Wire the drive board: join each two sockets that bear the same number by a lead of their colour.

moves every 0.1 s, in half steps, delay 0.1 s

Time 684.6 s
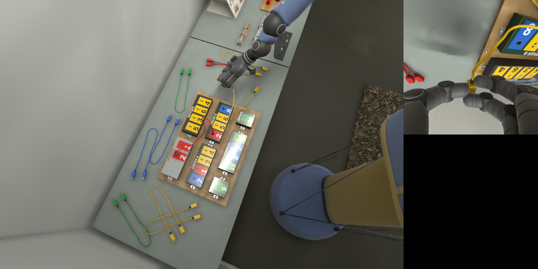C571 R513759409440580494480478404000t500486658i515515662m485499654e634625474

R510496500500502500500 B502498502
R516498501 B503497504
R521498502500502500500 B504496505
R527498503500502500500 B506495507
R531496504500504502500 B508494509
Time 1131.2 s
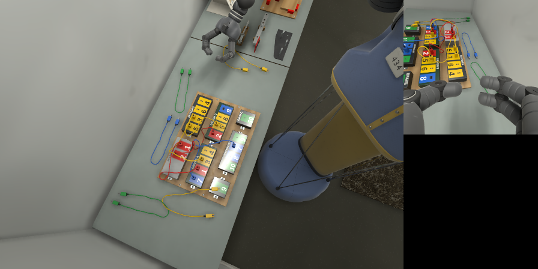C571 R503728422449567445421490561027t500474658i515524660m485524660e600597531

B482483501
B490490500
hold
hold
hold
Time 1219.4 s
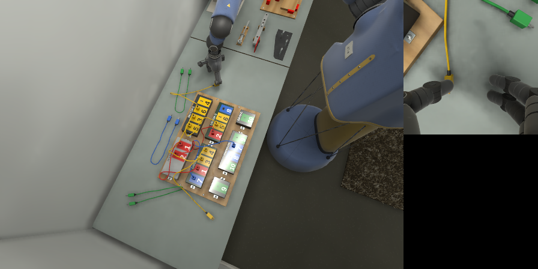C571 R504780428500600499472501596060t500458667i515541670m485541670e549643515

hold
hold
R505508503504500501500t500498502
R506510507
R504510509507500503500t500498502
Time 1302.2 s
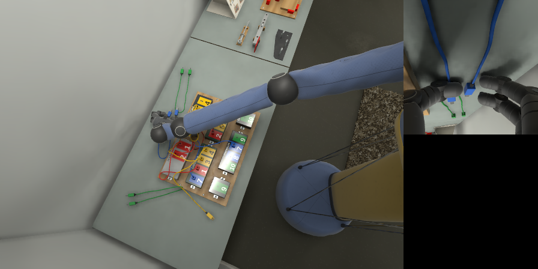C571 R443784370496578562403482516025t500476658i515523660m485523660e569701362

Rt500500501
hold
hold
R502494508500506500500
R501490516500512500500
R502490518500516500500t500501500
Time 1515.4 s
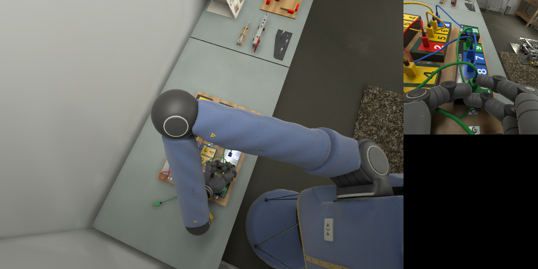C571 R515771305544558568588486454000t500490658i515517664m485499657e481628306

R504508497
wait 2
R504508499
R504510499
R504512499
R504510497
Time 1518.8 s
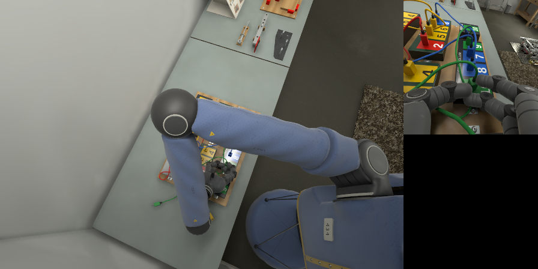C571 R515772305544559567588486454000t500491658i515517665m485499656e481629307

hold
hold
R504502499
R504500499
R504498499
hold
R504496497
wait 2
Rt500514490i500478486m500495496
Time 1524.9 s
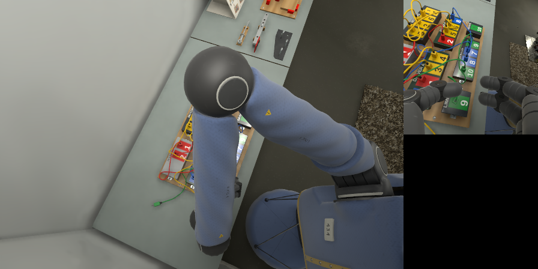C571 R511740284528578556596482478027t500475658i515524660m485524660e506588303

R488488472470480502500e523502585
R489490474469478500500e511524606
R487494476469478498500e512528600
R487494476471478498500e516522587
R489496474471478498500e510536590
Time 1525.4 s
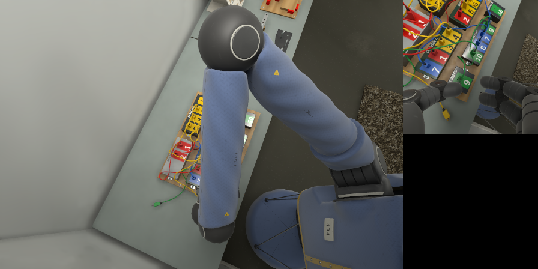C571 R507738277519591537598478502027t500475658i515524660m485524660e511588324

R489498474471478496500e504554599
R487500476470480494500e504552591
R487502476470480494500
R487504476470478494500
R489506476472478491500e502560571
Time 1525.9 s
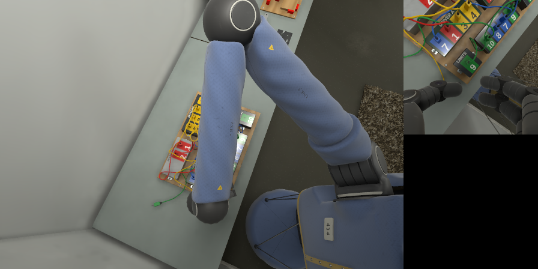C571 R504739270519597516594477527027t500475658i515524660m485524660e513598345

R487506476473478489500e492576573
R487510476473480487500e492572563
R485512477473478487500
R489512476473478487500
R489512474474480485500
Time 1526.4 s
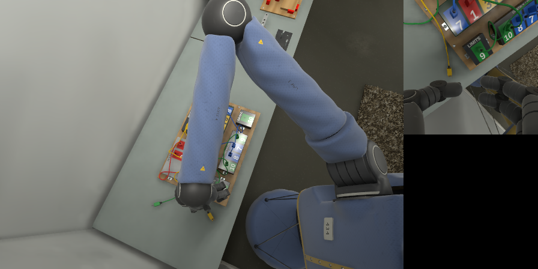C571 R500742264529596497583476551027t500475658i515524660m485524660e512612359

R487516474474480485500
R484518473474478483500
R484520473476478482500
R484524471478478480500
R483526469478480480500
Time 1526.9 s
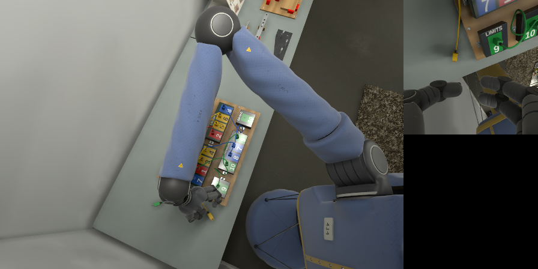C571 R496747257545588484567477570027t500475658i515524660m485524660e507623362

R483528467480482482500e459534468
R486528470483484485500
R492516479490490490500
hold
R504498497
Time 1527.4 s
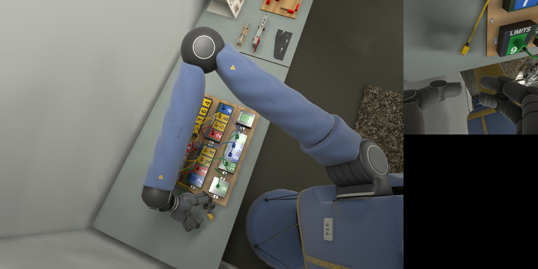C571 R493753250560578480554479582027t500475658i515524660m485524660e497631353

R504498499500500502500
hold
R501498494 B500500499
R502498489500498500500 B501500497
R503498487 B502500495
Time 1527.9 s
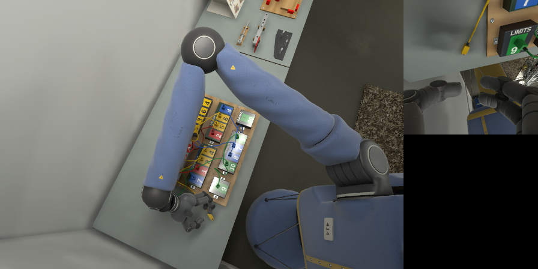C571 R493753250559578480554479582027t500475658i515524660m485524660e497631353

R505498485500498500500 B502499493
R504498481500496500500 B502499491
R505496474500494500500 B503499489
R506496468500494500500 B504499487
R505498464500494500500 B504499485
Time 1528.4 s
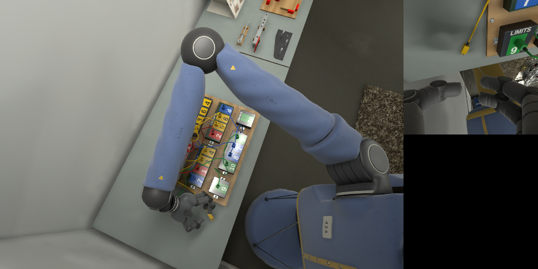C571 R493753250560578481553479582027t500475658i515524660m485524660e497631353

R505498464500494500500 B505499483
R507496462500494500500 B505498482
R508496458500492500500 B506498480
R509498455500492500500 B506498479
R508498451500492502500e476496454 B506498478
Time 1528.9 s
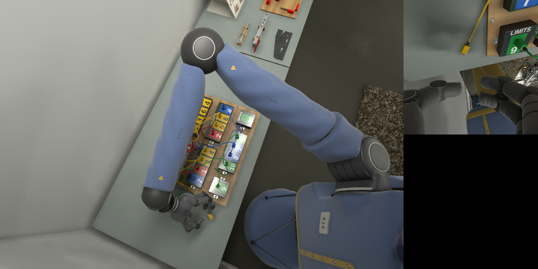C571 R493753250560578481553479582027t500475658i515524660m485524660e497631352

R508500449500492500500e476496452 B506498478
R510498447500490500500 B507498477
R510498447500490500500 B507498475
R506496448500490500500 B507498475
R508498447500490500500 B507498475
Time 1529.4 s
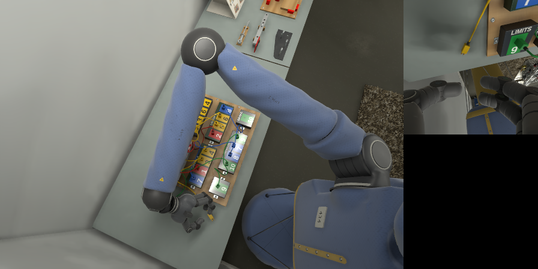C571 R493753249560578481553479582027t500475658i515524660m485524660e497630351

R509498445500490500500 B507497475
R509498445498490500500 B507497474
R508498447498492502500 B507498475
R508498449500492502500 B507498476
R508498447500492500500 B506498477
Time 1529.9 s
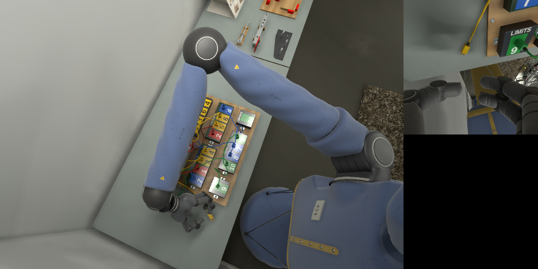C571 R493753250559578480554480582027t500475658i515524660m485524660e498630352

R508498449500490500500 B506498477
R508498451500492500500 B506498478
R507498456500492500500e481496457 B506498479
R506498460500492500500 B506498481
R506498460500492500500 B505498482
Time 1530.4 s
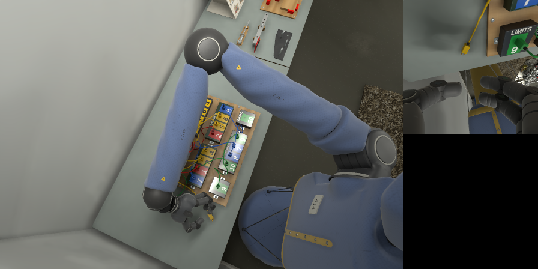C571 R493753250560578481554479582027t500475658i515524660m485524660e499630351

R507498464500494500500 B505499483
R505498466500494500500 B504499485
R504498471 B504499487
R503498475500496500500 B503499489
R504498479 B503499490
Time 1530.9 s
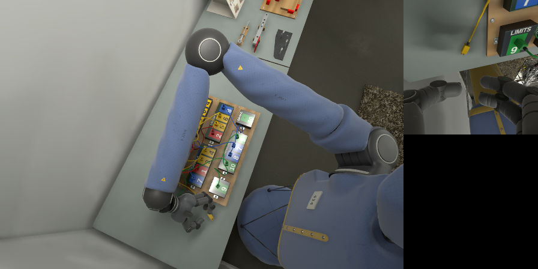C571 R493753250560578481554479582027t500475658i515524660m485524660e500629351

R503498483500498500500 B502499493
R503500487500498500500 B501500495
hold
hold
hold
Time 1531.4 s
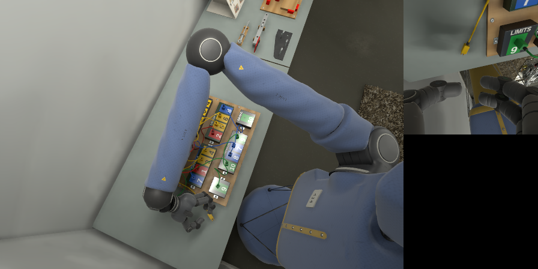C571 R493753250560578480554479582027t500475658i515524660m485524660e500630351

hold
R506528501500512502500t500501500i500498500m500498500
R511558502500524502500t500502499m500498499
R514580507500536502500t500500501i500499500m500499500
R514584507500544500500t500503499i500498499m500498499
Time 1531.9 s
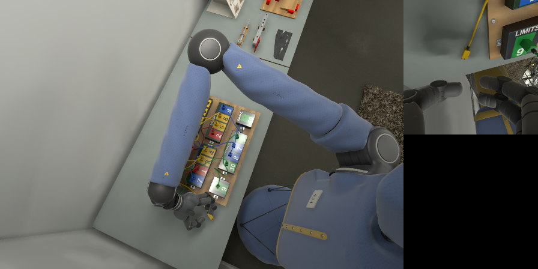C571 R495761250557578475562480575025t500476658i515523660m485523660e500636356

R513576505498540500500t500500501i500499500m500500501
R513560502498528500500i500500501e519570555
R508546498500516500500i500501501
R505534497
R504518497
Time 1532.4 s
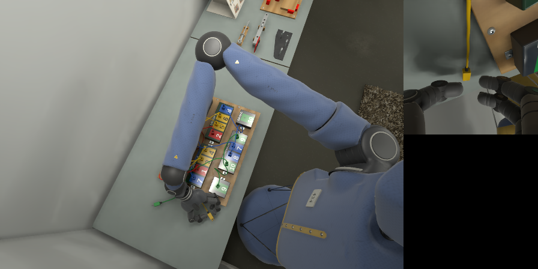C571 R497778251549578461579479557024t500476659i515523660m485523660e504657373

hold
R502498500
hold
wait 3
R500500500
hold
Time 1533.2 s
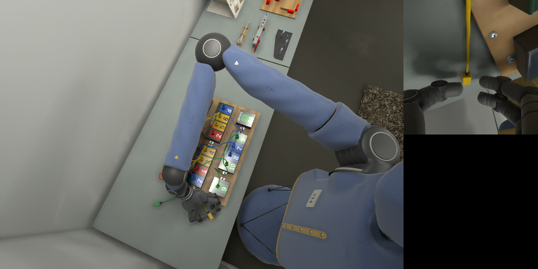C571 R497779251549578461579479557024t500476659i515523660m485523661e504659373

hold
hold
R500506492
R500514490500498500500
R500518490
R501516494
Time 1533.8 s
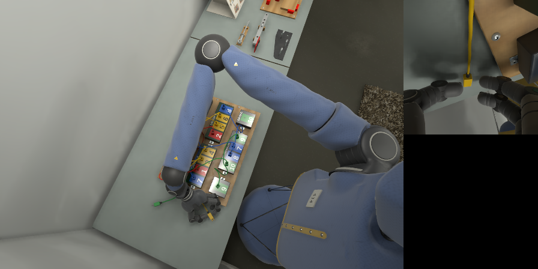C571 R497781251549578461579479558024t500476659i515523660m485523661e503660372

R503510493
R505506493500500502500
R503504493
R503502493
R501502496
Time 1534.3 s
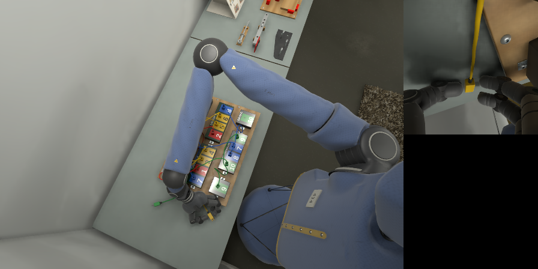C571 R498784249549578461579480558024t500476659i515523660m485523661e502662371

R502504498i500499500
R502504498
Ri500499500
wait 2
R502500498t500505500i500495501m500494500
R502496498i500496501
Ri500495501
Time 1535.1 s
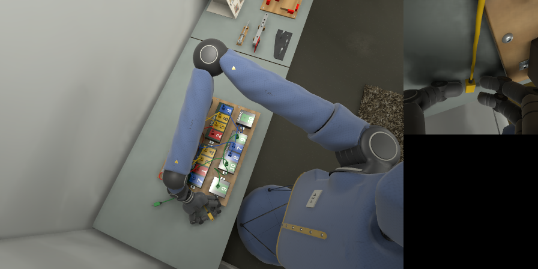C571 R498784249549578461579480558023t500477659i515523660m485522661e501663371

Rt500503500i500495500m500494500
Rt500503500i500495500m500494500
Rt500503500i500495500
Rt500504500i500495500m500494500
Rt500504500i500495500m500494500
